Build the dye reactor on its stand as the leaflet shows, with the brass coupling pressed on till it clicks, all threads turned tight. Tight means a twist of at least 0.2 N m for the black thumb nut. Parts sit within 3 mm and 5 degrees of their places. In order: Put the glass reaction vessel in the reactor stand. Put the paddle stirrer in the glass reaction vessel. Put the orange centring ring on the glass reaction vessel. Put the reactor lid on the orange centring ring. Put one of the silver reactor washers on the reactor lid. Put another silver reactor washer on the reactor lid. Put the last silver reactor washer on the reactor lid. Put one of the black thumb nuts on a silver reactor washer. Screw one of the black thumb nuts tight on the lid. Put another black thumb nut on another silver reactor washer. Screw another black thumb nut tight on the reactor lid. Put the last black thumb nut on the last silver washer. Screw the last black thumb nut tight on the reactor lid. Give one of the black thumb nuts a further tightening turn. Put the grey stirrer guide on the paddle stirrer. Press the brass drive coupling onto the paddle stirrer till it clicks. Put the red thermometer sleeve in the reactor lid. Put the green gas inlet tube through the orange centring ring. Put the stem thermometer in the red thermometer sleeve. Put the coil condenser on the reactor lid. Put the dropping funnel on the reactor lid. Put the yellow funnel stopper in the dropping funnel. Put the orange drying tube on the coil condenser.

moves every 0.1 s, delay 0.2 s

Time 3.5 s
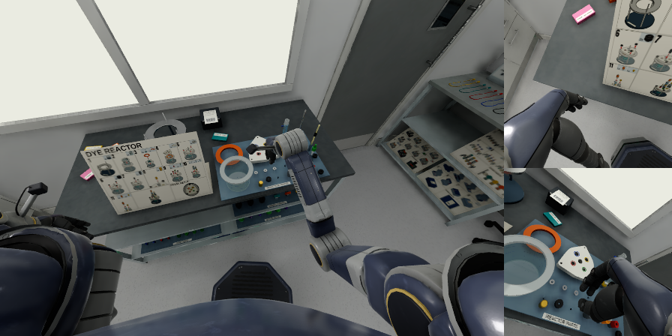C556 R512639355500600500488500599010t515534624i524559625m506560625r490540566l478539560e548629271 L357656284557582496575446460096t515512623i521394624m504394625r487393622l472396602e410626237

R481508498501497501500 L497547474498495496500e513507513
R481508498500497500500 L500548475498497497500e512506513
R481507499500498500500 L504549477498498498500e511505513
R481508499500498500500 L507549479497499498500e510504512
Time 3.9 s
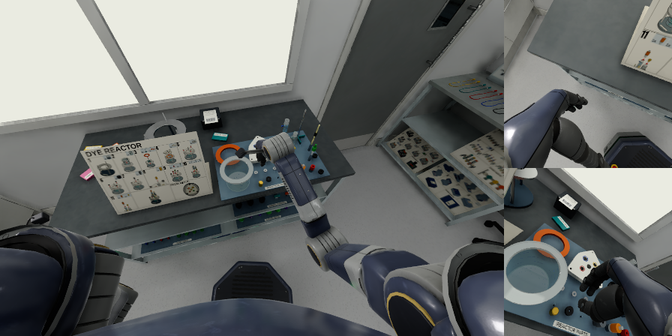C555 R503643355500600500484500599010t515534624i524559625m506560625r490540566l478539560e547629272 L355677272563577499573440468096t515512623i521394624m504394625r487393622l472396602e415629243

R481508499500498500500 L510549480496501499500
R481507499501498500500 L512549480496502500500
R481507499501498501500 L514548480496503501500
R482508498500498501500 L516547480495505502500e508502503
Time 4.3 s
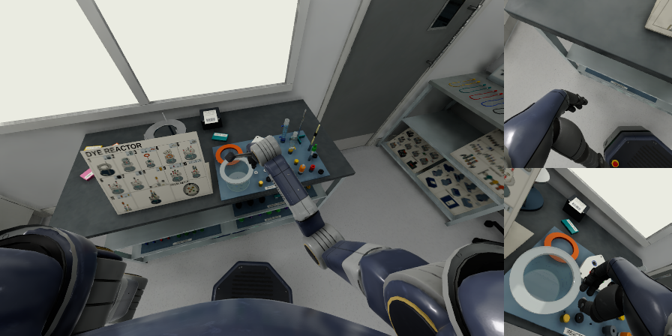C556 R495647355500600500482500598010t515534624i524559625m506560625r490540566l478539560e544628273 L359697264566575495571436470096t515512623i521394624m504394625r487393622l472396602e418630245

R483507499500498500500 L518546480495506503500
R485506499500498500500 L519546480495507504500
R487505499 L520545478495508505500
R488505498500499500500 L522543477494509506500
